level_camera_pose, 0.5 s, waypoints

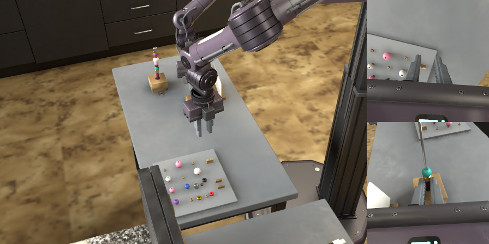R -11 1008 1257, 9 50 -86, -99 0 -11, 9. L 11 975 1033, 0 100 0, 91 0 42, 25. Base. Camera 1067, -4 67 74, 100 5 0
R497752564509550414401500489009 L503744508500600500591500542025 B500500500

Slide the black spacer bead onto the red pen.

R497752564509550414401500489000 L502753476500600500600500494025
